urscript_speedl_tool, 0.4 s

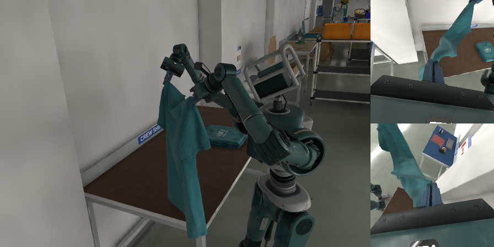R -109 365 1477, -35 61 -71, -87 -49 1, 3. L 11 368 1154, -54 65 54, 73 4 68, 3. Base. Camera 1829, -2 37 93, 100 5 0

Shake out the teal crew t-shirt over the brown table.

speedl(in_tool([-0.001, 0.000, -0.001, 0.00, 0.00, 0.00]), a=5) # right
rq_move(255) # right
speedl(in_tool([0.002, 0.001, 0.000, 0.00, 0.00, 0.00]), a=5) # left
rq_move(243) # left
set_base([-0.002, -0.001, 0.003])
